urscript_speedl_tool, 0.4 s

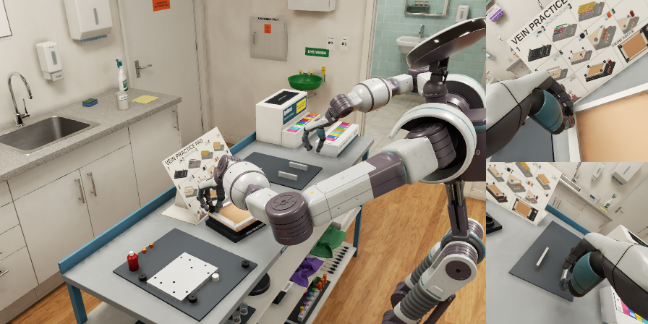R 314 860 1887, 0 100 -1, -83 0 56, 24, tips 21 35 153, 30 80 155, 6 80 154. L -148 934 1494, -1 100 0, 83 1 -56, 19, tips 22 -37 153, 34 -76 154, 9 -77 154. Base. Camera 1023, -1 44 90, 100 3 0

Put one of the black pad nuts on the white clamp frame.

speedl(in_tool([0.000, 0.000, 0.000, 0.00, 0.00, 0.00]), a=5) # right
rq_move(202) # right
set_thumb([0.000, 0.000, 0.000]) # right
set_index([0.000, 0.000, 0.000]) # right
set_middle([0.000, 0.000, 0.000]) # right
speedl(in_tool([-0.001, -0.001, 0.000, -0.02, 0.00, 0.00]), a=5) # left
rq_move(194) # left
set_thumb([-0.002, 0.016, 0.001]) # left
set_index([-0.001, -0.018, 0.002]) # left
set_middle([0.000, -0.015, 0.001]) # left
set_base([0.000, 0.000, 0.000])
